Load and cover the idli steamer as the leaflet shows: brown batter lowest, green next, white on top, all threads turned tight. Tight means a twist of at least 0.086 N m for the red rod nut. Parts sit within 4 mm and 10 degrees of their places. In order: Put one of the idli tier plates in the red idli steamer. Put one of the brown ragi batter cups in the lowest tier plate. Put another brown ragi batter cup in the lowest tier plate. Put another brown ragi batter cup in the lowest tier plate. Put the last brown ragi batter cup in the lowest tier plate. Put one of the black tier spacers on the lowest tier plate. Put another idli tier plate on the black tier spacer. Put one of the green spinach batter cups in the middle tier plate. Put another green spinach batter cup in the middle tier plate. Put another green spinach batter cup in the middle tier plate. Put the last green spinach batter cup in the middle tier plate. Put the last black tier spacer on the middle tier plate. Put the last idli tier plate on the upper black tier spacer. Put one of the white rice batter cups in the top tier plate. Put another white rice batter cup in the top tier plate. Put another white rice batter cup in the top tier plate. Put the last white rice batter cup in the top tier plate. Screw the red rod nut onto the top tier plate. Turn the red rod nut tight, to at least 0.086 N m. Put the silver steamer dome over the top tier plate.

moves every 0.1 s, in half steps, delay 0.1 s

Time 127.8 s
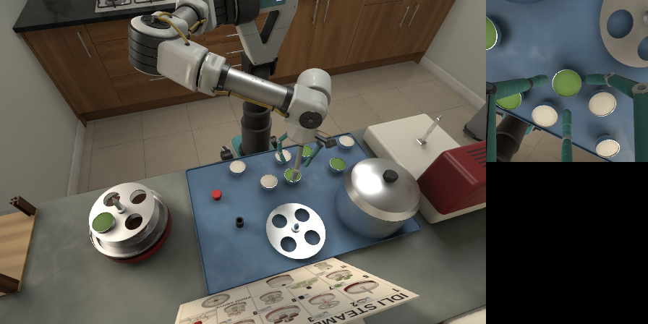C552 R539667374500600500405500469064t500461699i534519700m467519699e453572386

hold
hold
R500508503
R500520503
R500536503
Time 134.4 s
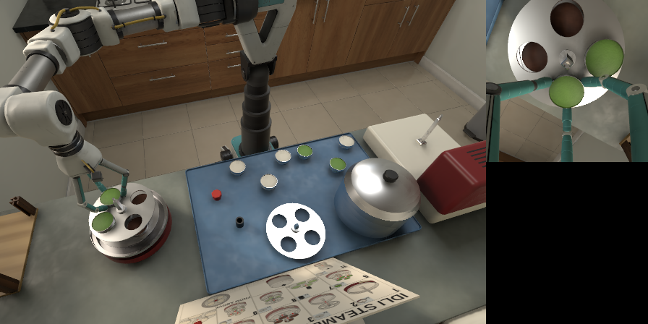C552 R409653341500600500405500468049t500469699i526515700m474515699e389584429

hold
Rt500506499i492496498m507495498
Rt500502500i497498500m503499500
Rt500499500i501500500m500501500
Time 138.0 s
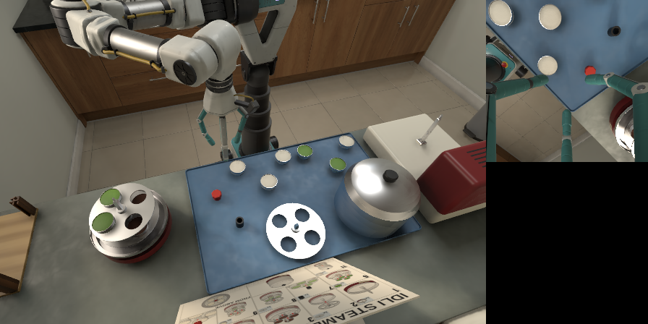C552 R488640374499600500420499440064t500461699i533519700m467519699e408569409

R628538558499490498500e587480442
R628538558499488498500
R628540558502488499500
R627542557502488499500
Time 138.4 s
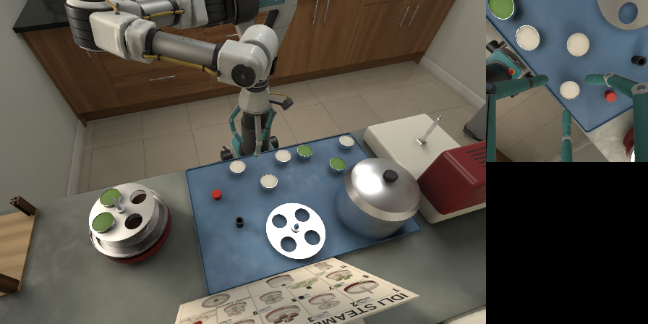C552 R509647382499600499423499436064t500461699i533519700m467519699e423566399

R627544557500490497500e614500451
R627544557500490497500e621504456
R625546555499488498500e626504462
R623548555499488498500e625512467
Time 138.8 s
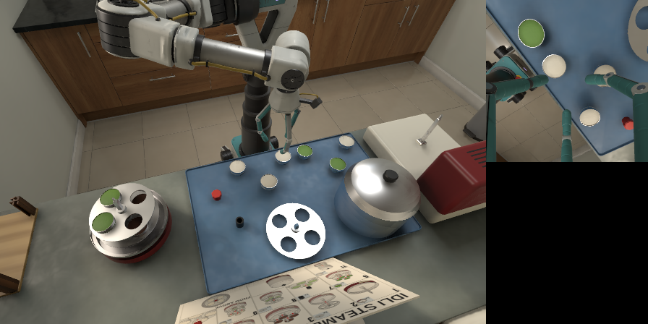C552 R529654391499600500427500432064t500461699i533519700m467519699e442565390

R611550551499488498500e615522474
R595550545500490497500e602524483
R570544534
R545538521500494497500
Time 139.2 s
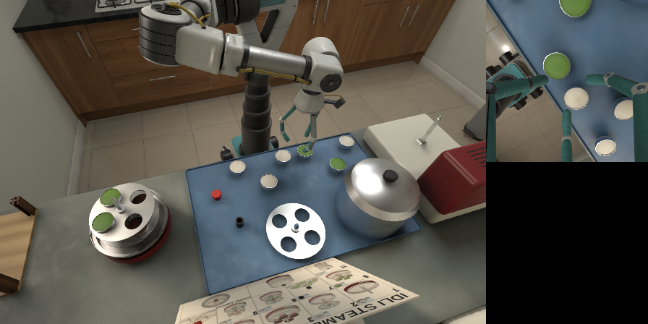C552 R547662398499600500432499427064t500461699i533519700m467519699e462567385

hold
R511512506500498500500
hold
hold
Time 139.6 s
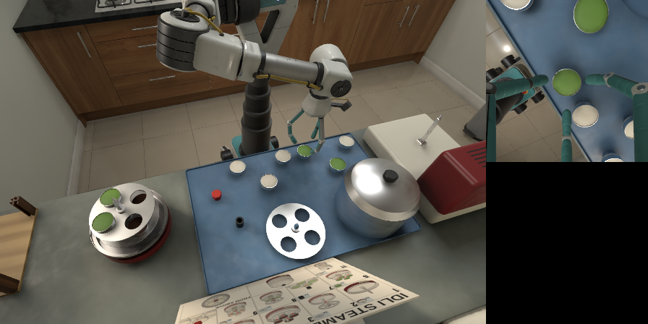C552 R552667401500600500433500425064t500461699i533519700m467519699e469569384

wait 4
R500498503
hold
hold
R500508500
R500520500
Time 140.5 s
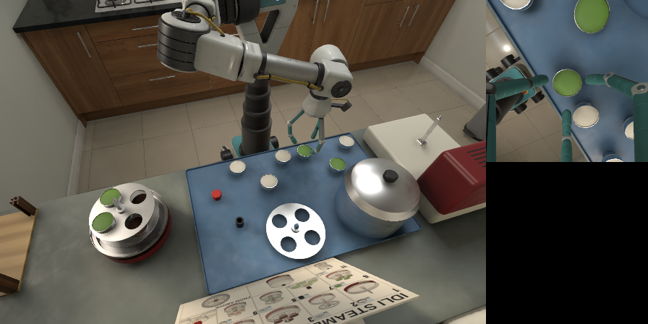C552 R552667401500600500434500425064t500461699i533519700m467519699e469569384

R498538501
R498548501t500502500i499500499m501500500
R500548503t500504500i494497499m506497499
R500538503t500501500i499500500m501500500
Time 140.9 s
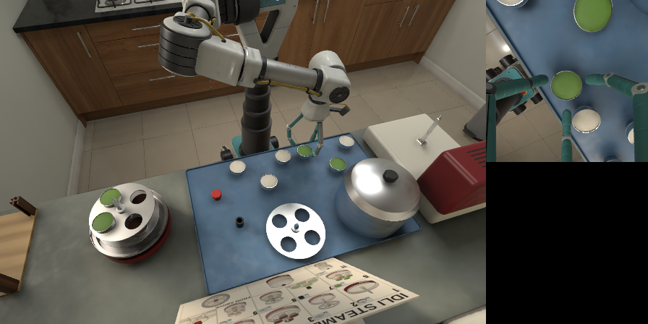C552 R552672400500600500434500425064t500462699i533519700m467519699e469572384

R500524503
Rm498501501
hold
Rt500502500i498498500m502499500
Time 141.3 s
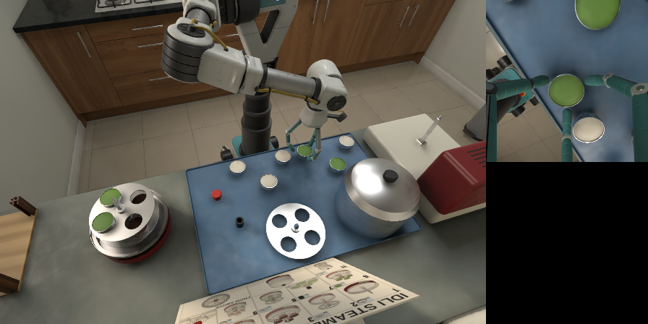C552 R552677400500600500434500425061t500463699i531518700m468519699e470575383

Rt500504501i496497500m505497500
Ri496497500
Rt500505500i495498500m504497500
Rt500501500i495498500m505497500
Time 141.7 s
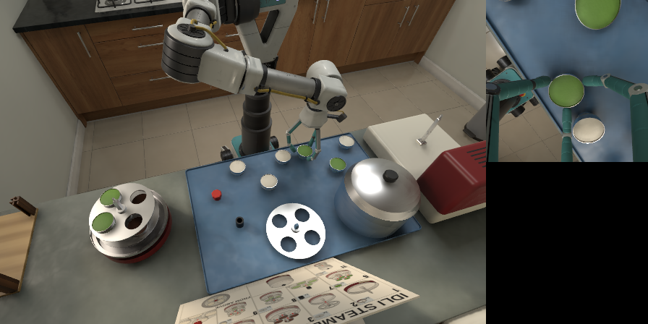C552 R552677400500600500434500425054t500466700i528516700m472516700e470575383

Ri499500500
Rt500503499i498498499m502499499
Rt500508498i492495498m507496498
Rt500511498i488492497m510494497
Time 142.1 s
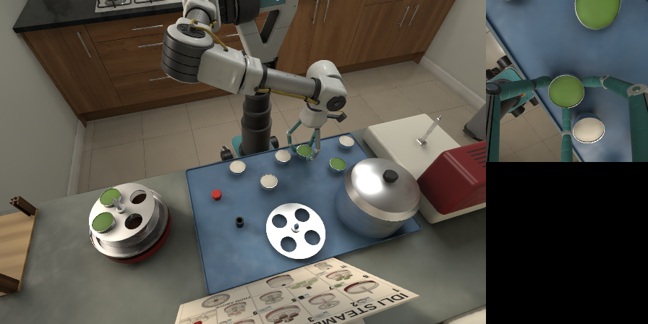C552 R552677400500600500434500425051t500467700i527516700m474515700e470575383

Rt500509498
Rm510493497
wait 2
R503484503
R501470502
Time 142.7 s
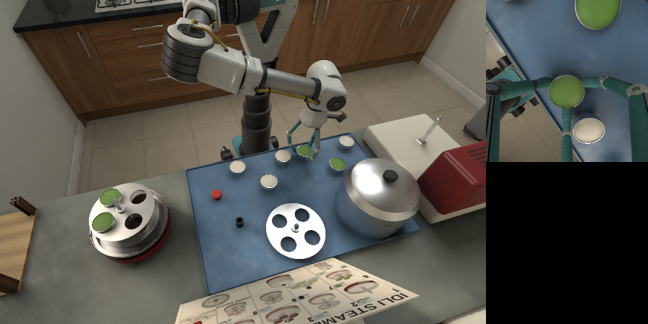C552 R552677400500600500434500425048t500468699i526516700m475515699e470575383

R493444498
R481426493
R454416481e431456512
R427416468
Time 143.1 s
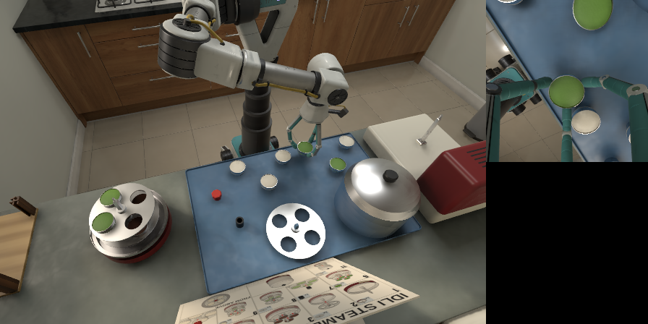C552 R551671400500600500434500425048t500468699i526516700m475515699e468572384

R402426458500500500500
R388438451
R380448445
R377456445e365498544
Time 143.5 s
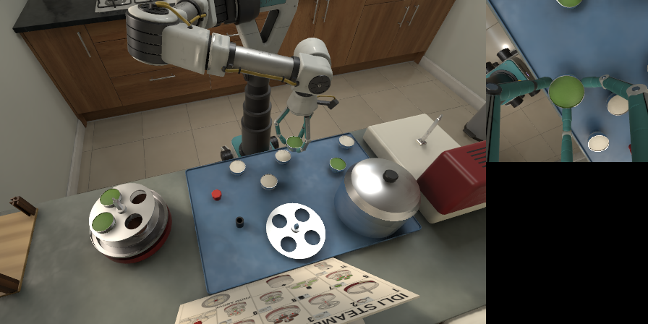C552 R538659394501600500433500425048t500468699i526516700m475515699e451566387

R375464445
R375468445
R373472443
R373476443
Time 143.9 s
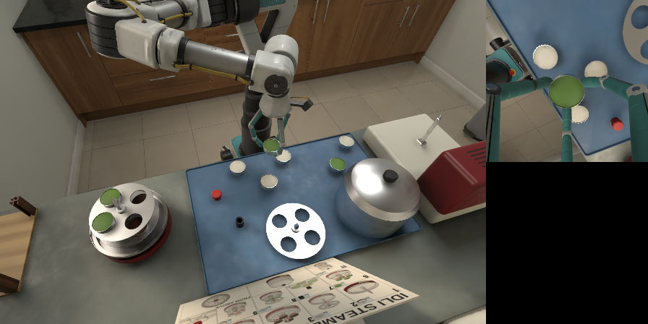C552 R518653384501600500434501425048t500468699i526516700m475515699e430567394

R373478443e398522563
R373478443
R372478442
R372478442
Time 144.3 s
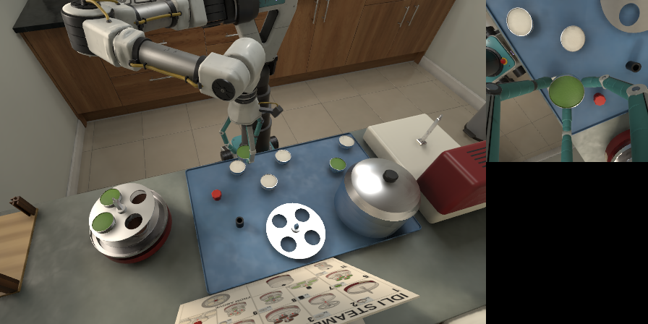C552 R497649375501600500433501425048t500468699i526516700m475515699e413570404

R371480443
R372480445
R372480445
R373480443e456516549
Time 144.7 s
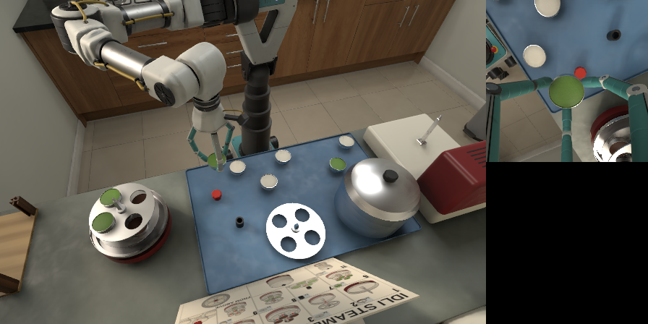C552 R477646365501600500434501425048t500468699i526516700m475515699e402575414

R372480442
R373482443
R372484445
R372488445
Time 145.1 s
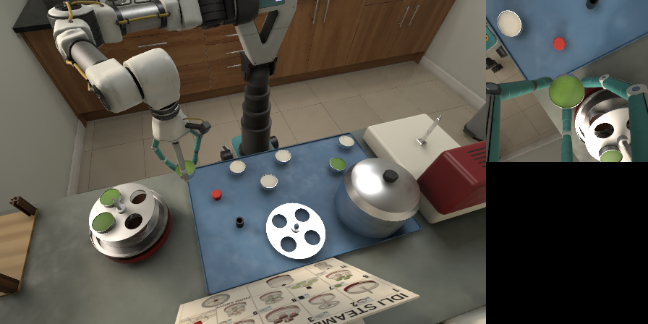C552 R457644356501600500434501425048t500468699i526516700m475515699e395578421

R375492445
R382500447
R402512458
R428526470
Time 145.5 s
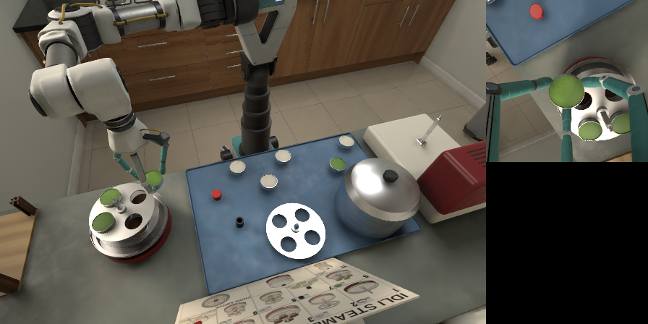C552 R436643347501600500434501425048t500468699i526516700m475515699e393580424

R457536484
R481542493
R494544500
R500538503e500502500
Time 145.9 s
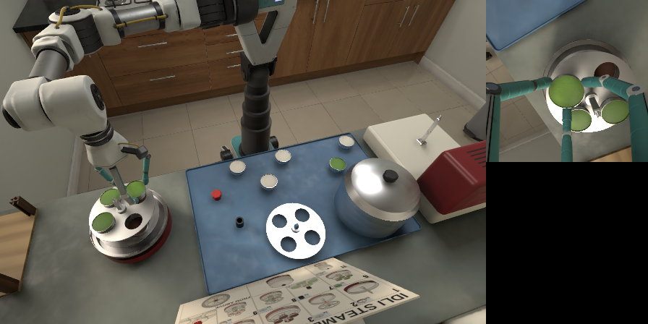C552 R427648342501600500434501425048t500468699i526516700m475515699e392582425

R503526503
hold
hold
hold
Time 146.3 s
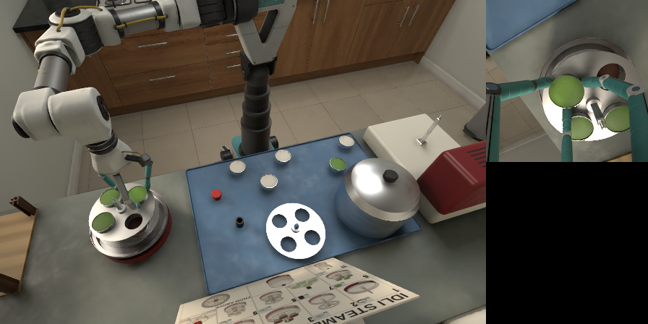C552 R427654342500600500433500425048t500468699i526516700m475515699e392582425

hold
Rt500506499i492494498m508495498
Rt500502500i497498500m503498500
Rt500499500i501500500m499500500
Rt500499500i501501500m499501500
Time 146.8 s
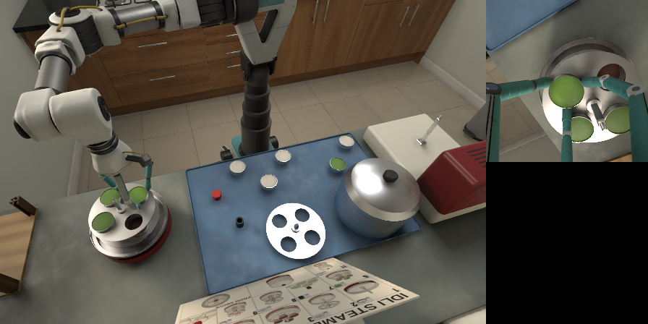C552 R427654342500600500433500425050t500468699i527516700m474515700e392582425

Rt500498500i502501500m498501500
Rt500498500i502501500m498501500
Rt500495500i505503500m494503500
Rt500496500
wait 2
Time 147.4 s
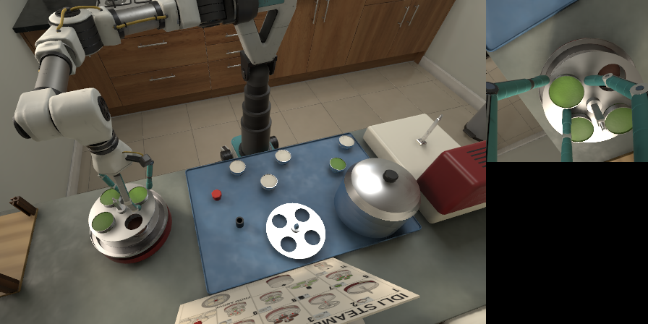C552 R427654342500600500433500425061t500462699i532519700m468518700e392582425

R500494503i501500500m499501500
R500484503
R503470503
R511456506500504500500
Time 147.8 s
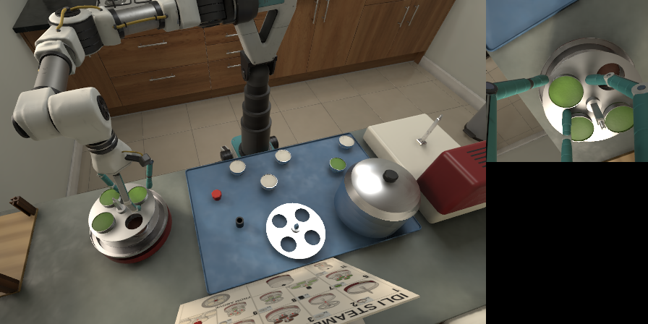C552 R427653342500600500433500425064t500462699i533519700m467519699e392582425

R528448510500510500500
R560454520500518500500
R592466529500526500500t500499500
R617480536500532500500
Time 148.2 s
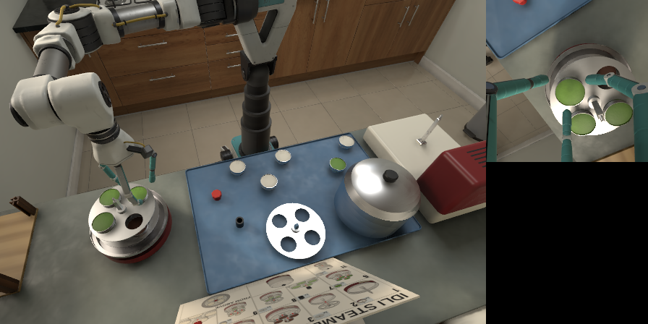C552 R432646344500600500429500429064t500462699i533519700m467519699e392581424

R629490541500534500500
R636498543500534500500e531478465
R637502545500532500500
R640506545500532500500
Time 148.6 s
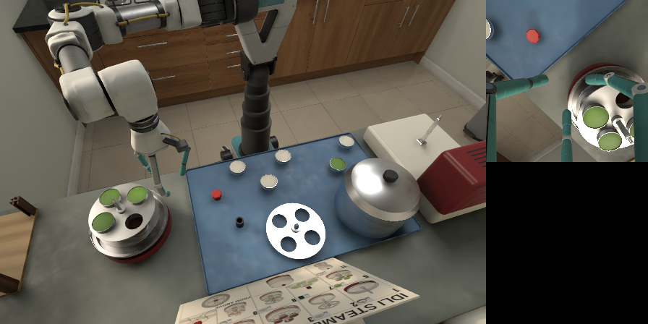C552 R452645349500600499418499443064t500461699i533519700m467519699e396579420

R640508545502532499500
R639510543502532499500
R639510543500532497500e560476447
R639510543499532498500e563476447
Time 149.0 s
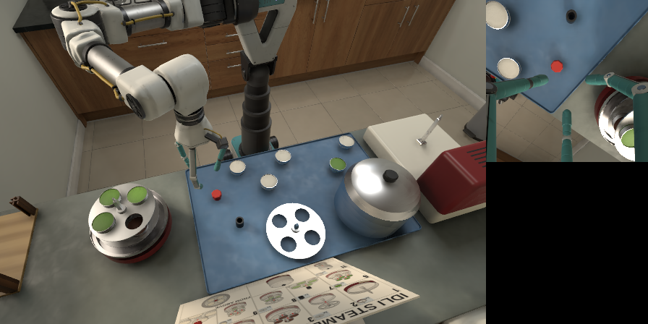C552 R474646356499600500409499459064t500461699i533519700m467519699e403574412

R639510546499532498500e570476447
R639512546502530499500e577476446
R639514546502530499500
R639512543500530500500
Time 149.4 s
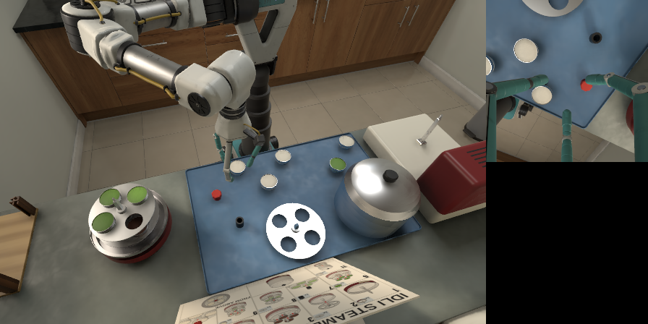C552 R496648362499600500403499475064t500461699i533519700m467519699e415570403

R639512543499532498500
R639512543499532498500
R639512543500532497500e611486456
R639512543500532497500
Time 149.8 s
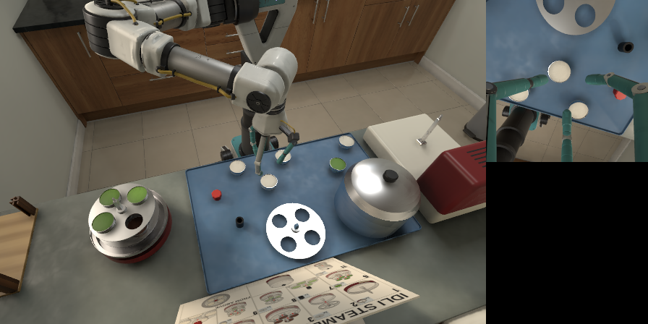C552 R518651368499600500400499492064t500461699i533519700m467519699e431567394

R639514546499532498500
R637516545499532498500
R637516545499532498500
R637520545500532500500e626500483
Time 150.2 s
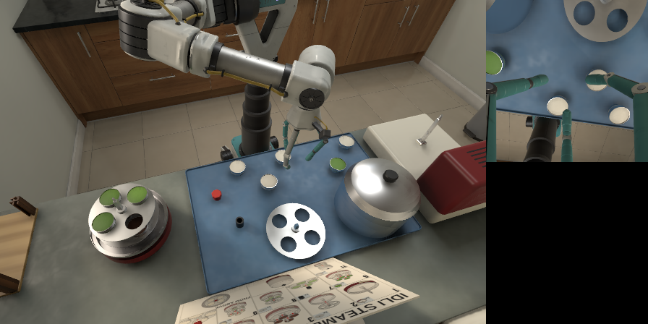C552 R539653375500600500400500510064t500461699i533519700m467519699e451564388

R637522545500532500500
R636528543499534498500
R632532541499534498500
R619540539499532498500
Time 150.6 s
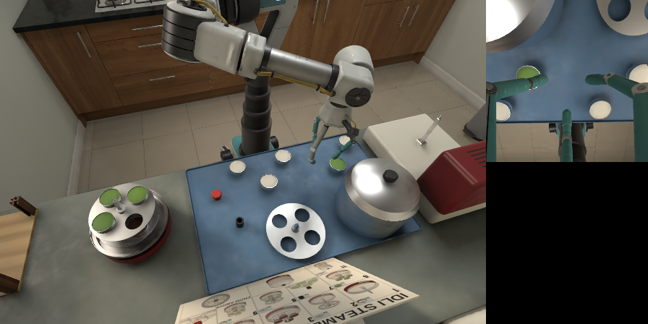C552 R561657381499600500404499527064t500461699i533519700m467519699e473565385

R601544534500530497500
R572544525499524498500
R543538516499518498500
R521524508
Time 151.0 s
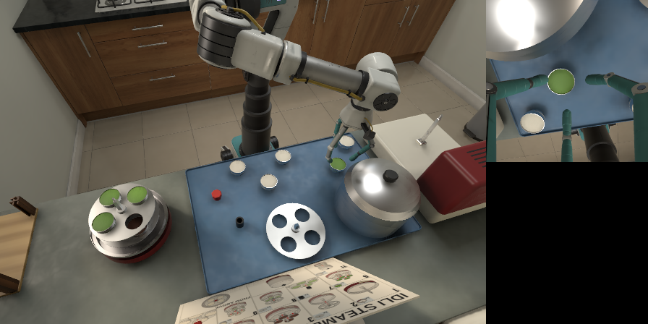C552 R576664385499600500409499542064t500461699i533519700m467519699e489569386

hold
R503504503
hold
hold
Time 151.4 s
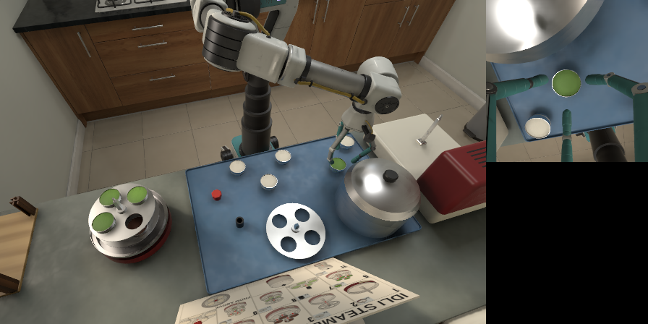C552 R578667386500600500411500545064t500461699i533519700m467519699e492570386

hold
R503508503
R503520503
R503536503
R503548503t500502500i499499500m501499500e509526498
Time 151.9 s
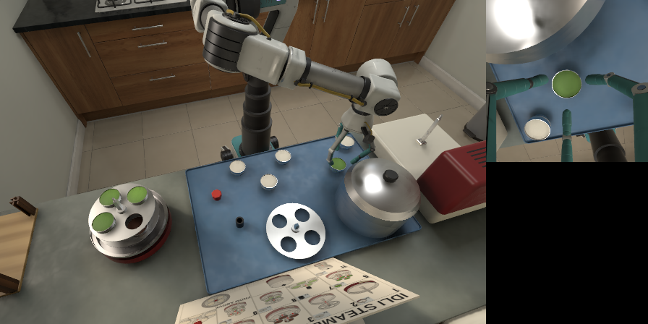C552 R578669386500600500411500545064t500461699i533519700m467519699e492571386

R503546503t500504499i494496499m506497499e509526498
R501538504t500502500i499499500m501499500e507518499
R500524503
hold
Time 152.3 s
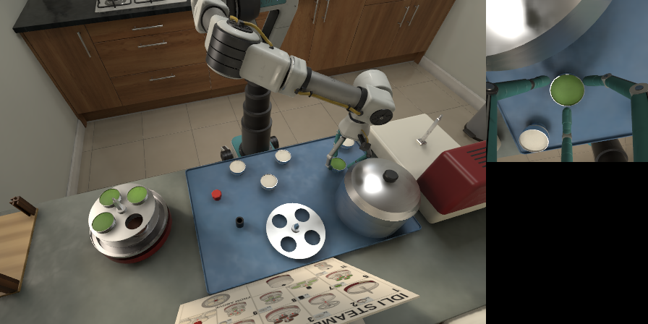C552 R578676386500600500411500545058t500464699i530517699m470517699e494575386

Rm499501500
Rt500502500i497498500m503499500
Rt500505500i495497500m504498500
Rm504498500
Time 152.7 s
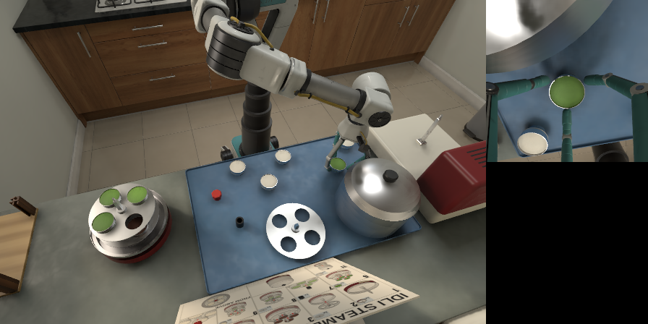C552 R578677386500600500411500545058t500464699i530517700m469518699e494575386

Rt500505500i495497500m504498500
Rt500505500i499500500m504498500
Rt500499500m504498500
Rt500503499i495497498m504498499
Rt500507498i489493497m508495498
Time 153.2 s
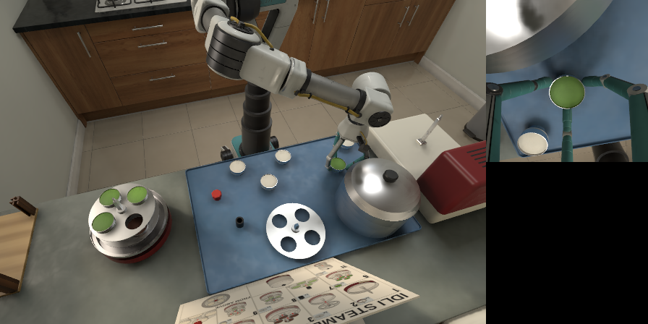C552 R578677386500600500411500545051t500468700i528516700m473516700e494575386

Rt500510498i487492497m510494497
Ri489493497
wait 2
R501484502
R501468502
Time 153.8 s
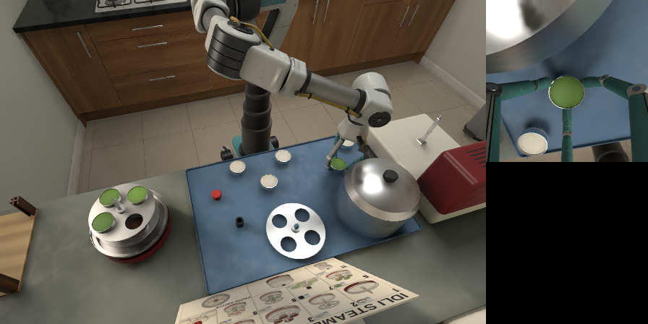C552 R578677386500600500411500545048t500469699i526515699m474515699e494575386

R498440501500502500500
R490416498
R471396491500506500500
R446388481500506500500
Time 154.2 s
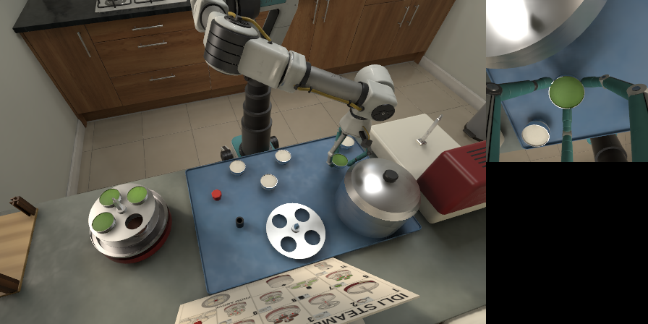C552 R578670385500600500411500545048t500469699i526515699m474515699e492571386

R420394469500508500500
R399408461501508502500
R384426455501508502500
R376442452e378478506
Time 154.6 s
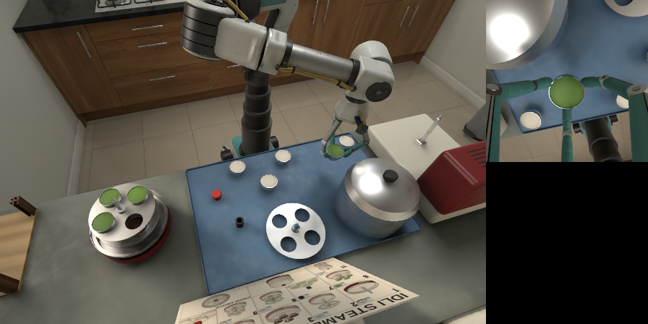C552 R567654381500600499413500549048t500469699i526515699m474515699e479563386

R371456450500506500500e375484512
R367466449501506502500e376492516
R367472449501506502500i490492497m510493497e378502519
R366480447501506502500e379508523
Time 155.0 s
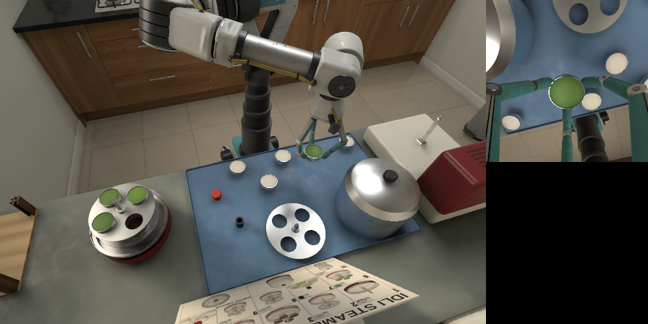C552 R547646373501600500414501552048t500469699i526515699m474515699e460560388

R366486447500506503500e385512526
R366488447498506501500e389516531
R365490446498506501500e394518534
R363492447501506502500e400520537
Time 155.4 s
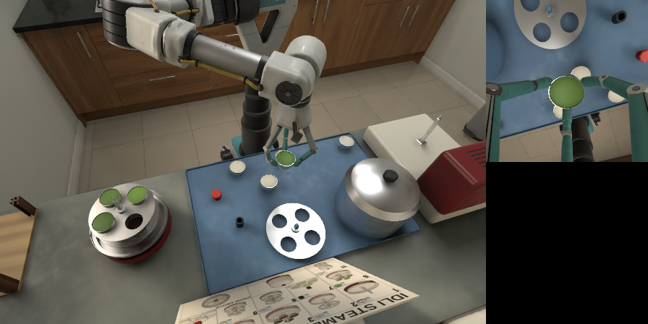C552 R525643364500600500416500555048t500469699i527515699m474515699e441561392

R363492447501506502500
R365490448500506500500
R363490447498506501500
R363492447498506501500
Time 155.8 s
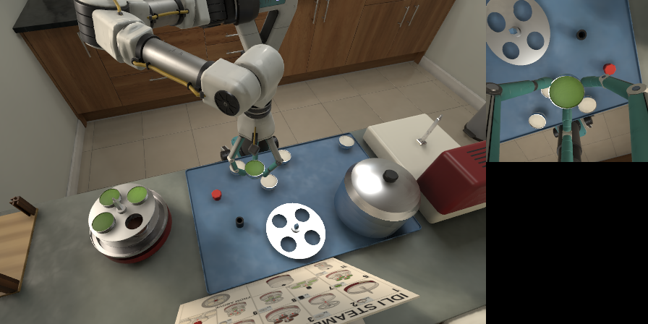C552 R504642355501600500418500557048t500469699i527515699m474515699e425564398

R365492448500506503500e432522541
R365492446500506503500e442520537
R365492446500506503500e448516538
R366492447498506501500
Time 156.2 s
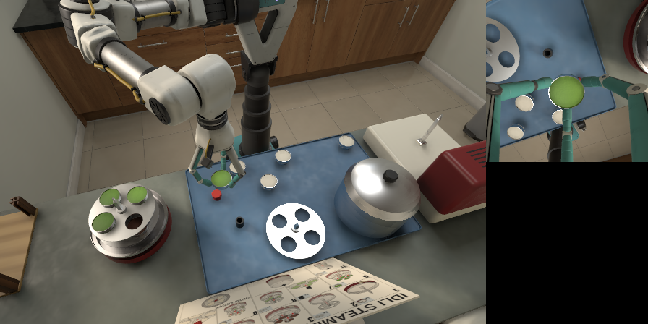C552 R482642346500600500420500560048t500469699i527515699m474515699e414568404

R365492448500506500500
R365494448500506500500
R363496447498506501500
R363500447498506501500
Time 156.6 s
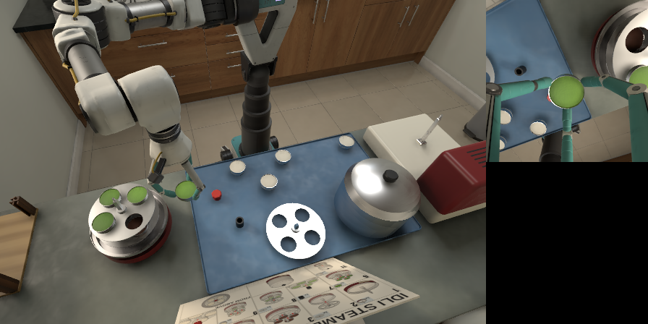C552 R460641337501600500422500563048t500469699i527515699m474515699e407571410

R367504449500506503500e489508509
R373510452500506503500
R395520459
R420530469498504501500
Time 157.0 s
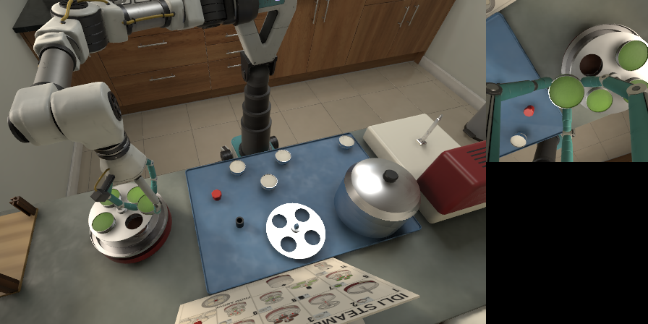C552 R439642329501600501424500565048t500469699i527515699m474515699e404573411

R451540484m509493497
R476546494
R493544501
R500540503
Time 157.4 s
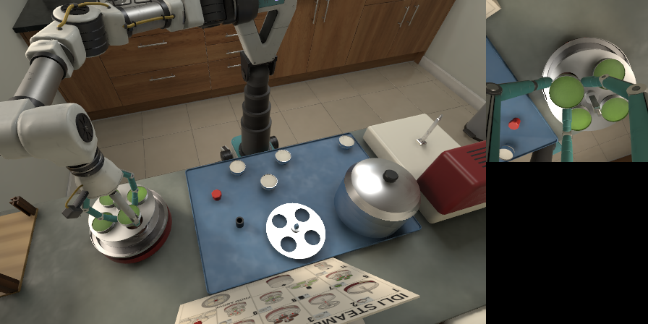C552 R428648324500600501425500566048t500469699i527515699m474515699e404575411

R503526503
hold
R501502504
hold
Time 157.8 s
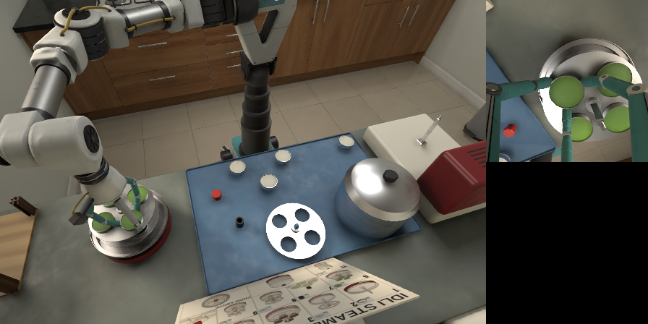C552 R428653324500600500425500566048t500469699i526515699m474515699e404577411

hold
hold
Rt500507499i493494499m506495499
Rt500502500i498498500m502498500
Rt500499500i501500500m499500500
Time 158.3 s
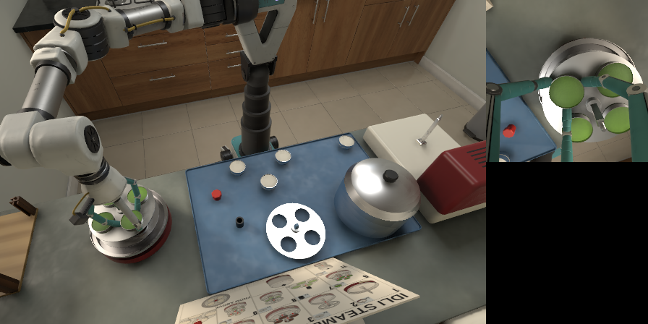C552 R428654324500600500425500566049t500469699i527515700m474515699e404577411

Rt500499500i501501500m499501500
Rt500498500i502501500m499501500
Rt500498500m498501500
Rt500495500i505503500m495503500
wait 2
Rm498501500
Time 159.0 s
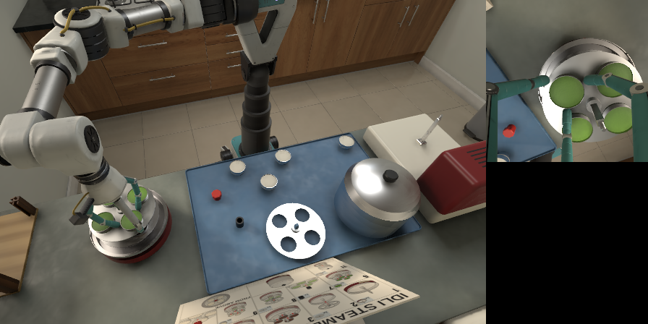C552 R428654324500600500425500566061t500463699i532518700m469518699e404577411

R503496503
R503486503
R503472503
R507450505
